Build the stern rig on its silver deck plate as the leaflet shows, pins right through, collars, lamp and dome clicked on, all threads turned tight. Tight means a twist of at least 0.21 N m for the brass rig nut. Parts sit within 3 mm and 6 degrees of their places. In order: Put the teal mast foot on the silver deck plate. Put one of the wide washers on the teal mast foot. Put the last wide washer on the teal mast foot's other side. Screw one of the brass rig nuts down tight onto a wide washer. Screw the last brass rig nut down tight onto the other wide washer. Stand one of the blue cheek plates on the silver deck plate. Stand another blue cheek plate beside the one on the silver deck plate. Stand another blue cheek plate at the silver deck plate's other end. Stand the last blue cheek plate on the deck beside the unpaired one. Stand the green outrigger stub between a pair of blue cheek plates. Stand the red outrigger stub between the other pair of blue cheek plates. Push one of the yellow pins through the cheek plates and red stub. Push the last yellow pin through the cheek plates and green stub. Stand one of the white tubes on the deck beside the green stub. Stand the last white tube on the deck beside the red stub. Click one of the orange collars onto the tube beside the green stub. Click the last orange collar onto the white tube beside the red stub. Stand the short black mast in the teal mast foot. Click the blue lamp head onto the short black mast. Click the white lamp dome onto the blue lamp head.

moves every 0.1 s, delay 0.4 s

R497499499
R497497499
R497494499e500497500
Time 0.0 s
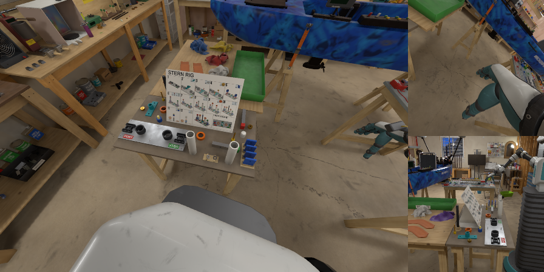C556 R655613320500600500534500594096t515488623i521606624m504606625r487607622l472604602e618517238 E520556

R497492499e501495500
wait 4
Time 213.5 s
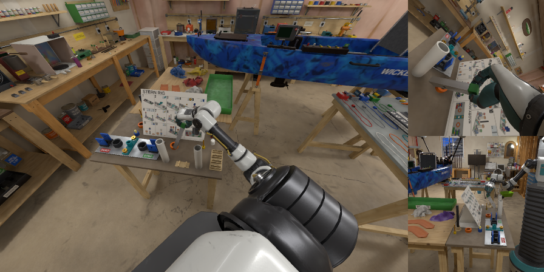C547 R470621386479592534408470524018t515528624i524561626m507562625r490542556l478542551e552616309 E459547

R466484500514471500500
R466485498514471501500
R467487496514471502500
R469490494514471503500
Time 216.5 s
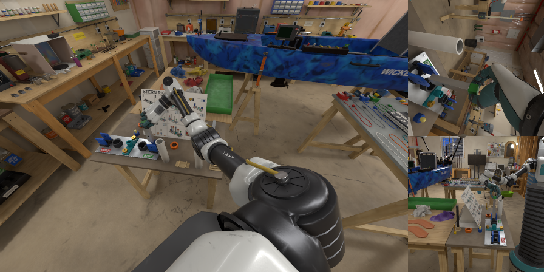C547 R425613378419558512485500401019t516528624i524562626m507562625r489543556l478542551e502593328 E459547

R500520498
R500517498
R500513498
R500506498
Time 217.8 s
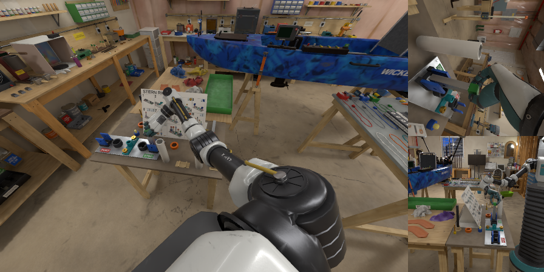C547 R425627377421561512484500401019t516528624i524562626m507562625r489543556l478542551e501595326 E459547

R501510498
R500506498
R500501498
hold
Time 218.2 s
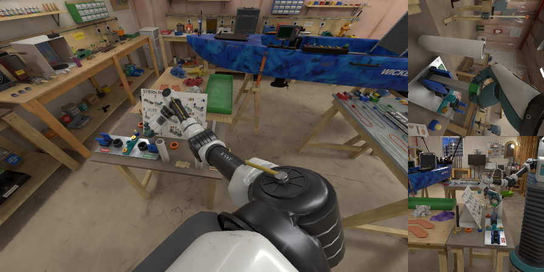C547 R425630378422561512484499401019t515528625i524561626m507562625r489543556l478542551e500594326 E459547

hold
R500500498500500499500
hold
hold
Rt502519494i499490497m499493497
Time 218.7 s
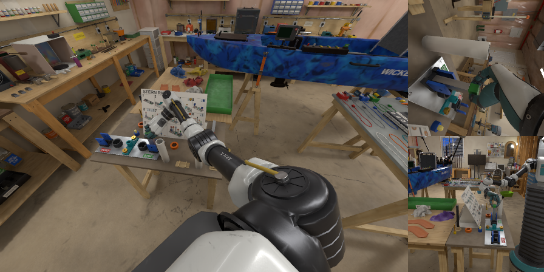C547 R425632378422561512484500401018t515528625i524561626m507562625r489543556l478542551e499593327 E459547

Rt501506498i500496499m500497499
Rt500499500i500501500m500501500
Rt500497500i499503500m500503500
Rt500496500i499506500m500505500
Rt501495500i500509499m500508500r500498503l501498502
Rt501497499i500506499m500505500r500499503l500499503
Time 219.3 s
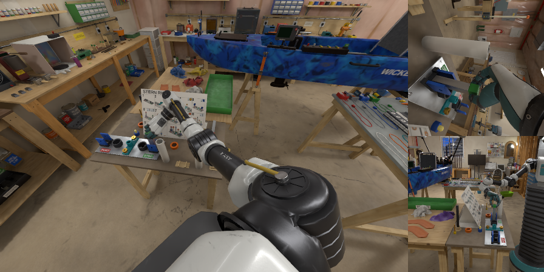C547 R425632378422562512484500401020t514527625i524562626m507562625r489543556l478542551e499593327 E459547

Rt501500500r500498507l501498505
R501497498r500500504l500499503
R505492498i500499500r500500504l500500502
R510486498t500498500i500503500m500503500r500500502l500500502
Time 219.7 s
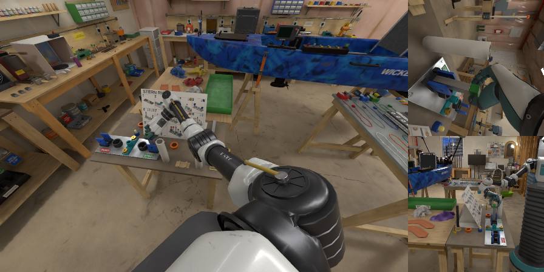C547 R425633378422562512484499401032t515522625i524569625m507569625r490542558l478541552e499593326 E459547

R516481499500501500500t500497500r500500502
R522480501499504500500r500500502
R533485507496510498500l501500502
R543493514493516497500r500499501
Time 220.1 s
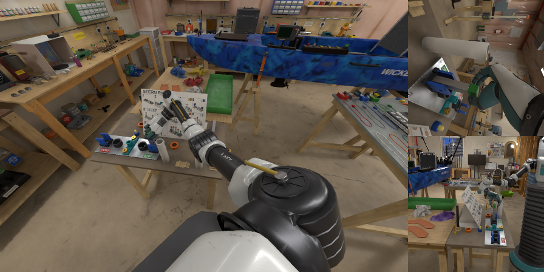C547 R426631378422562512484500401032t515523625i523570625m507570625r490541563l478540556e500594326 E459547

R552501520491521495500r500499501
R557506522490524495500
R559510520490525495500
R562512518490525494500
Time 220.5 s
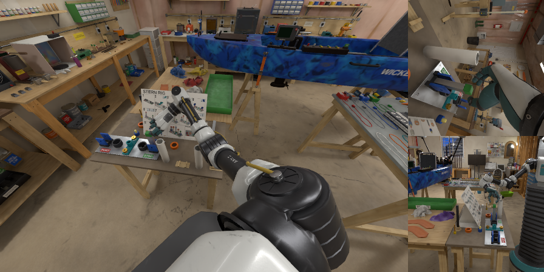C547 R437625380425564517475497403038t515520624i523573625m507573625r490541565l478540559e509600326 E459547

R561513514491525494500
R561513512492525494500
R562514509493524493500
R563514509493525493500
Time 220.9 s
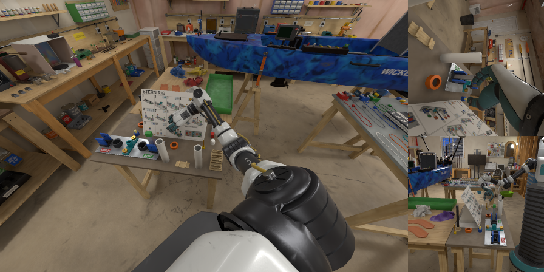C547 R460629390438572531444487418038t515520624i523573625m507573625r490540566l479540559e531604326 E459547

R562516509495526493500
R558518511497526493500
R553521518500527495500
R543523527503528499500
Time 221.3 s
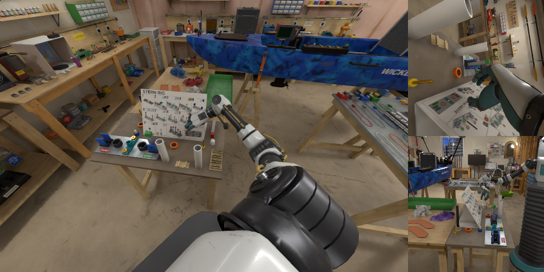C547 R486635395458581540418486444038t515520624i523573625m507573625r490540566l479540559e557602322 E459547

R528524531505525502500
R514524531505520503500
R501520523504513503500
R495514514502509503500
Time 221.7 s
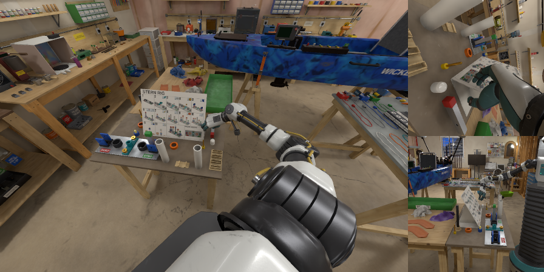C547 R510644402481585549403491478038t515520624i523573625m507573625r490540566l479540559e576592317 E459547

R495507506
hold
hold
hold
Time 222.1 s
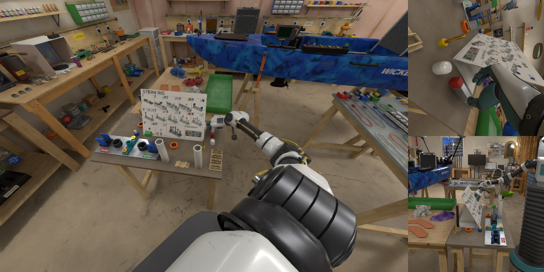C547 R516654414491582557401486504038t515520624i523573625m507573625r490540566l479540559e571601314 E459547

hold
hold
R498498499
hold
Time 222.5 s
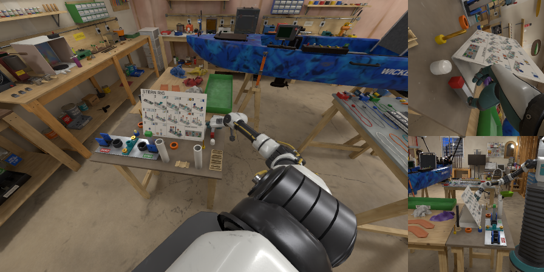C547 R515654415491582557401486505038t515520624i523573625m507573625r490540566l479540559e570602314 E459547

R498498499
hold
R499498499
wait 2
R499507499
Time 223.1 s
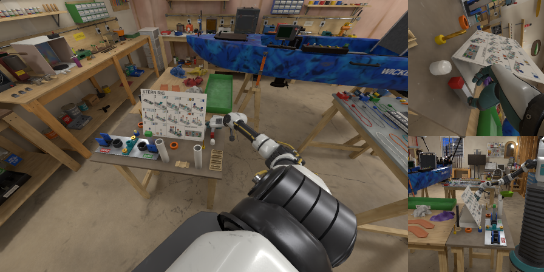C547 R515654415491582557401486505038t515520624i523573625m507573625r490540566l479540559e569602314 E459547

R499516499501500500500
R499520499
R499516500
R499513499
R499510499
R499505498
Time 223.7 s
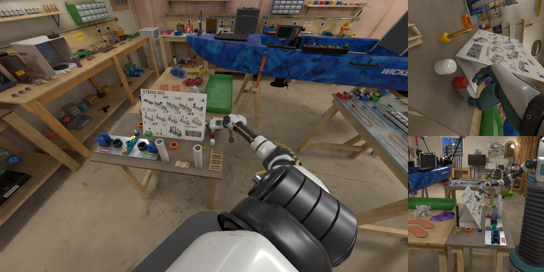C547 R515659415491581557401486505038t515520624i523573625m507573625r490540566l479540559e567604314 E459547

hold
hold
R500498499t500505500i500496500m500496500
hold
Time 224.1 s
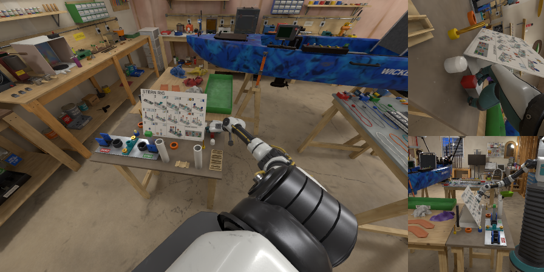C547 R515665415491581558401486505038t515520624i523573625m507573625r490540566l479540559e564606314 E459547

Rt500505500i500496500m500496500
R499498499t500505500i500496500m500496500
Rt500504500i500496500m500496500
Rt500504500i500496500m500496500
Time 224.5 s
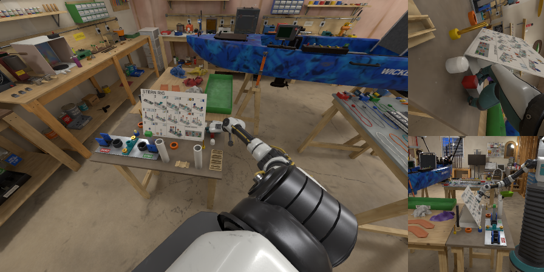C547 R515665415491581558401486505034t515522625i523572625m507571625r490540566l479540559e563606314 E459547

Rt500504500i500496500m500496500
Rt500504500i500496500m500496500
Rt500504500i500496500m500496500
Rt499500500i500498500m500501500
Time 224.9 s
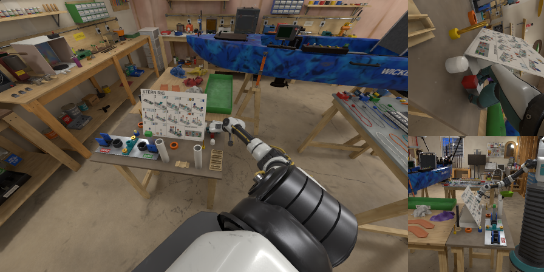C547 R515665415491581558401486505024t515528625i523567625m507566625r490540566l479540559e563606314 E459547

Rt500509497i500497499m500497498r500500499l500500499
Rt502518494i499494498m499493497r500500497l500500498
Rt503524491i498491497m499489496l501500497
Rt502522492i498490497r500500497
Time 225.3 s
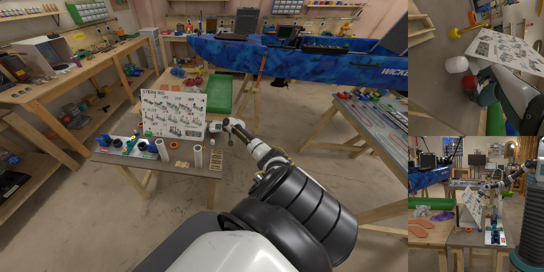C547 R515665415491581558401486505018t515530625i524563625m507563626r490540566l479540559e563606314 E459547

Ri499489496r500500497l501501498
Rl501500498
Rr500500497l500500498
Ri498490497l500500498
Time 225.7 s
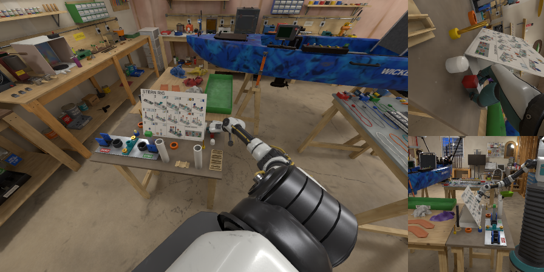C547 R515665415491581558401486505015t515533624i523563625m506563625r490540563l479540557e563606314 E459547

R499493499r500501497l500500498
R499484499
R501478498499501501500r500501498l500501498
R503477496498503501500
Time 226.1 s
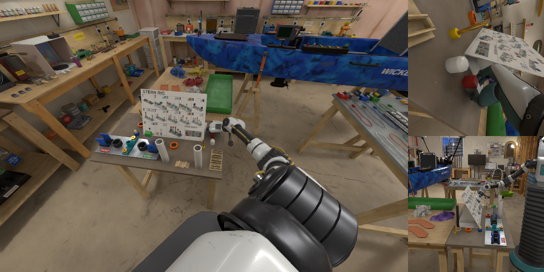C547 R515665415491581558401486505015t515532624i524562625m506562625r490540560l479540555e563606314 E459547

R505480494495506502500
R506481491491509504500r500501499l500501499
R505481487487512506500
R501479484485514507500
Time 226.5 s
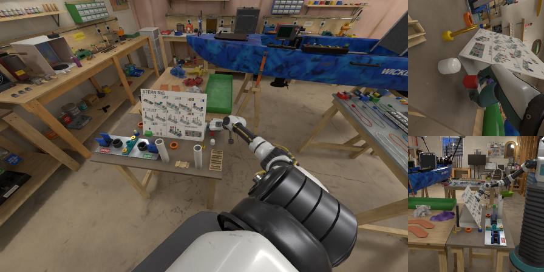C547 R515660415491582557401485506015t515533624i523562625m506563625r490541558l478541552e566605314 E459547

R495477481483515507500r500501499
R489476479482515508500
R484476477482516509500
R480476476482517509500
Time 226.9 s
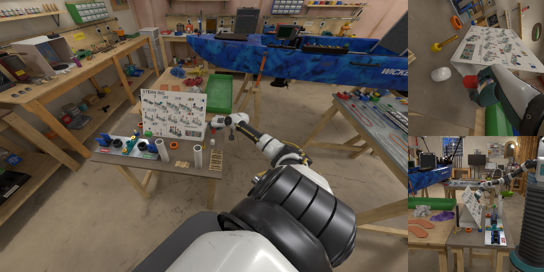C547 R517653411493589546404481522015t515533624i523562625m506562625r490542557l478542551e573600313 E459547

R477476477483518509500
R474475478484519510500
R471476482486521512500
R469476486487524514500
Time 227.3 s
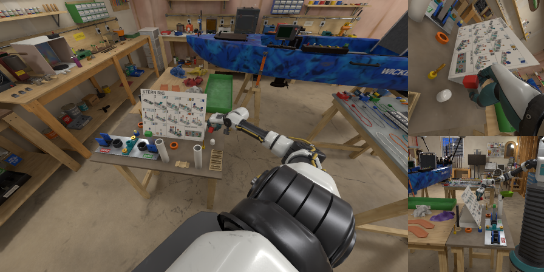C547 R513644402490596525414479546015t515533624i523562625m506562625r490542556l478542551e580594312 E459547

R468478490490525516500
R469480495493525518500
R471485498495523518500
R475490500496519517500
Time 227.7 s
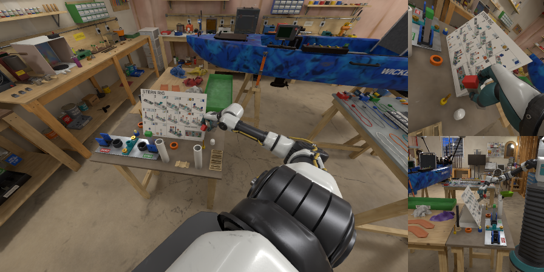C547 R502635393480598508434480572015t515533624i523562625m506562625r490542556l478542551e581593312 E459547

R480494500497515513500
R486497499498510509500
R491497498499506506500
hold
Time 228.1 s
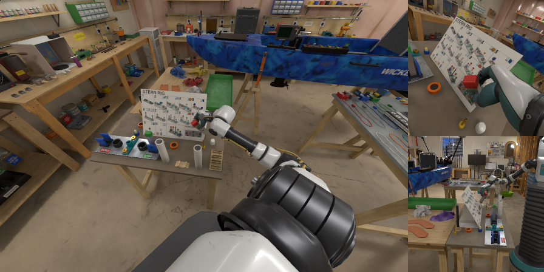C547 R489628392459591509467476591015t515533624i523562625m506562625r490543556l478542551e573605308 E459547

hold
hold
R499499499
hold
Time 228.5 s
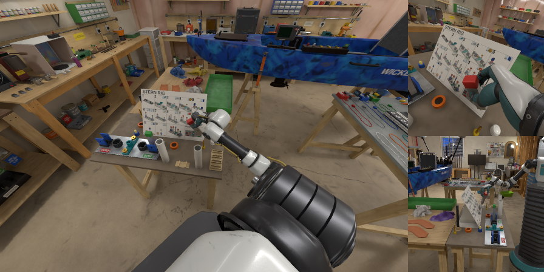C547 R484627392450586512482476595015t515533624i523562625m506562625r490543556l478542551e565614304 E459547

B503502500
B508506500
B513511500
B519516500
B524521500
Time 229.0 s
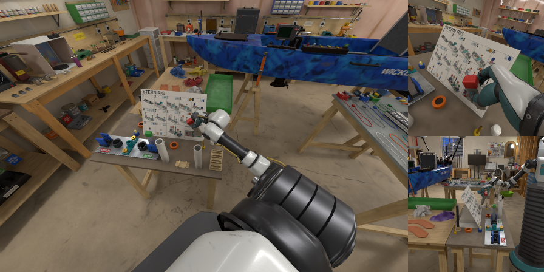C547 R484627392450585512482476595015t515533624i523562625m506562625r490543556l478542551e564614304 E459547

B529525500
B533528500
B538531500
B542535499
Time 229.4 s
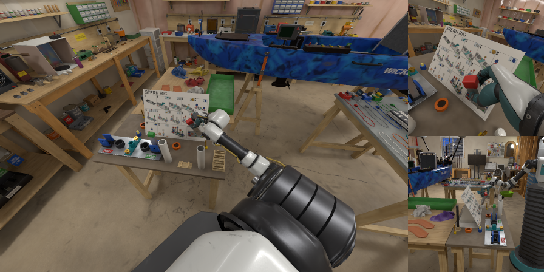C547 R483627392449585512482476595015t515533624i523562625m506562625r490543556l478542551e562614304 E459547

B545538499
B548540500
B549541500
B552543500
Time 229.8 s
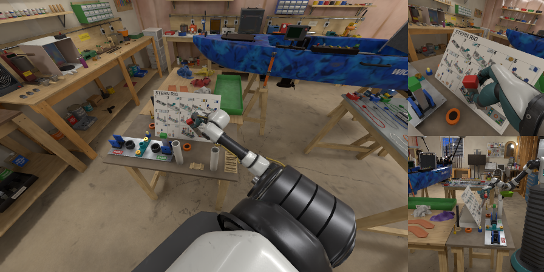C547 R483627392449585512482476595015t515533624i523562625m506562625r490543556l478542551e563614304 E459547

B553545500
B554545500
B553545500
B553544500
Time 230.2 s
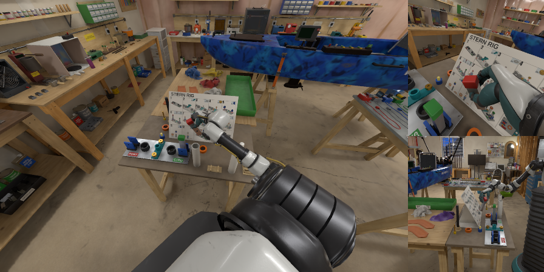C547 R484627392450585512482476595015t515533624i523562625m506562625r490543556l478542551e564614304 E459547

B551543499
B550542499
B547539500
B544537500
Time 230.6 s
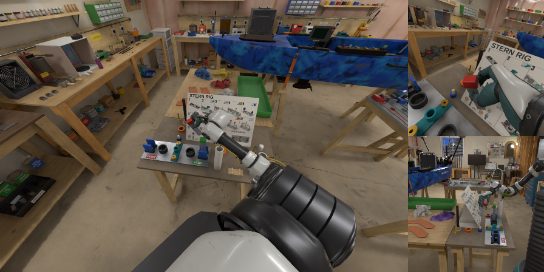C547 R484627392450586512482476595015t515533624i523562625m506562625r490543556l478542551e564614304 E459547

B541534500
B538532500
B533527500
Rt501520493i499489496m500489495 B528524500
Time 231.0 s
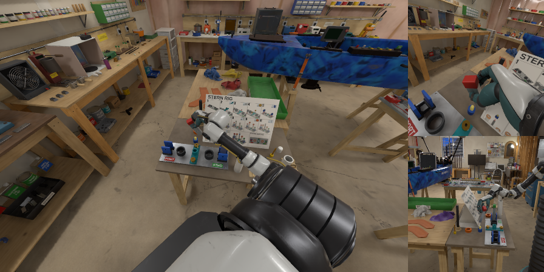C547 R484627392450586512482476595015t515533624i523562625m506562625r490543556l478542551e565614304 E459547

B523519500
B518515500
B513511500
B507506500
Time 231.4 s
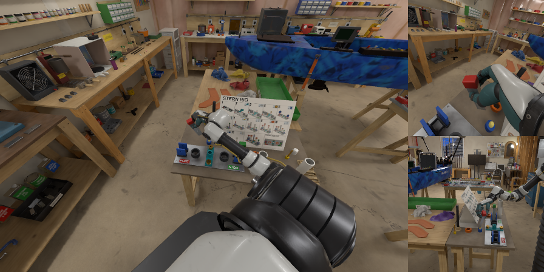C547 R484627392450586512482476595015t515533624i523562625m506562625r490543556l478542551e566614304 E459547

hold
hold
hold
Rt503521493
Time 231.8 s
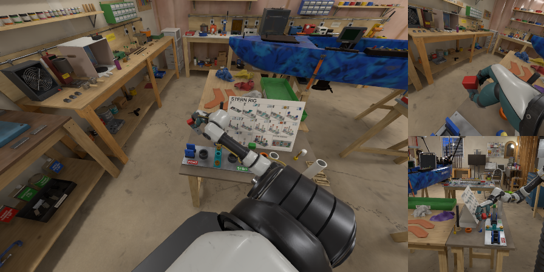C547 R485627392450586512482476595015t515532624i524562625m507562625r490543556l478542551e566613304 E459547

hold
hold
hold
hold
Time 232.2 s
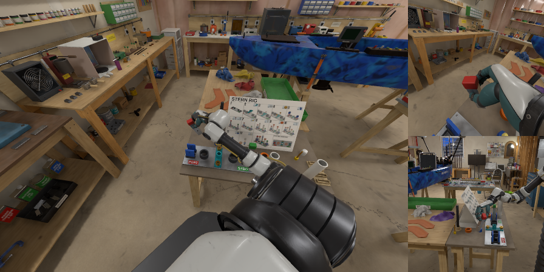C547 R484627392450585512482476595015t515532624i524562625m507562625r490543556l478542551e564614304 E459547

hold
R497493493499503503500
R494487486498507507500
R492481476498511512500
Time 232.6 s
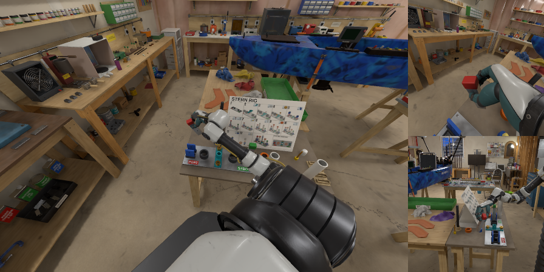C547 R484627392450586512482476595015t515532624i524561625m507562625r490543556l478542551e564614304 E459547

R492478469497513516500
R494480463497515519500
R497485462497515521500
R500496467496514519500
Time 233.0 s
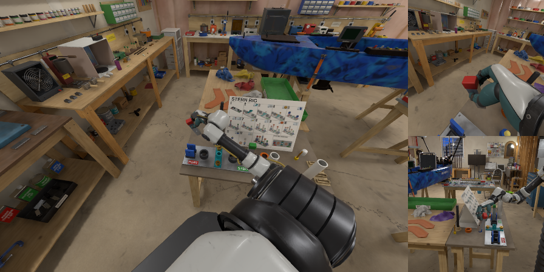C547 R483625390446583513487476596015t515532624i524561625m507562625r490543556l478542551e564615302 E459547

R502505475496512516500
R502511484496508511500
R501511490497505507500
R500507495
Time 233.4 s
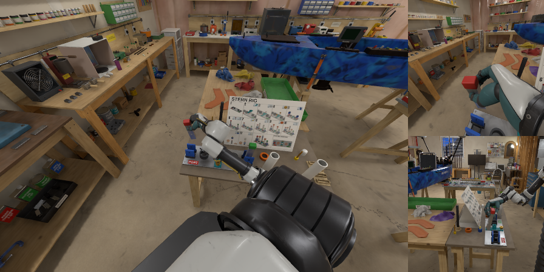C547 R480617377431568523512480597015t515532624i524561625m507562625r490543556l478542551e566620291 E459547

R499503498499501501500
hold
hold
hold
